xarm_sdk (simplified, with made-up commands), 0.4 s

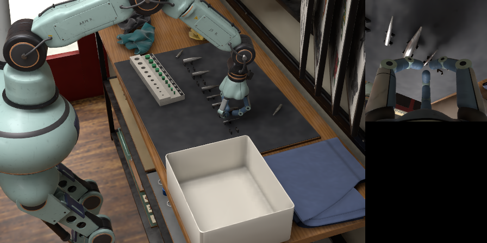R 557 -127 47, -12 7 -99, 3 -100 -7, 15, tips 0 -16 132, 14 8 132, -14 8 132. Base. Camera -45 -1430 1151, 25 74 -62, 94 -34 -3
arm.set_servo_cartesian([557.1, -126.7, 47.0, -175.9, 6.8, 2.3])
arm.set_gripper_position(92)
arm.move_thumb(0.0, -15.5, 132.5)
arm.move_index(13.6, 7.7, 132.3)
arm.move_middle(-13.8, 8.0, 132.2)
base.move(0.0, 0.0, 0.0)

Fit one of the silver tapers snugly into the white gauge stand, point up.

arm.set_servo_cartesian([579.9, -136.2, 27.2, -175.9, 6.8, 1.8])
arm.set_gripper_position(95)
arm.move_thumb(0.0, -15.4, 132.3)
arm.move_index(13.7, 7.7, 132.3)
arm.move_middle(-13.9, 8.1, 132.1)
base.move(0.0, 0.1, 0.0)
